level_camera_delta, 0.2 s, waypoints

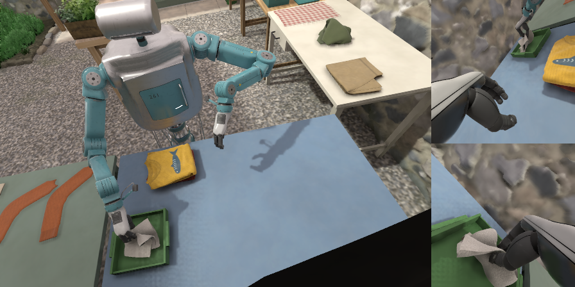R -429 846 209, 7 97 -21, 29 -22 -93, 5, tips 20 28 125, 17 50 125, 3 46 125. L -64 735 565, -1 100 -5, 21 5 98, 36, tips 15 -21 124, 21 -72 125, 4 -73 125. Base. Camera 938, -10 80 60, 99 12 0

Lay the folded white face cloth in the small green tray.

R499506505499501500495t498524493i502484494m501494497 L500500500t500500500i500500500m500499500 B500500500
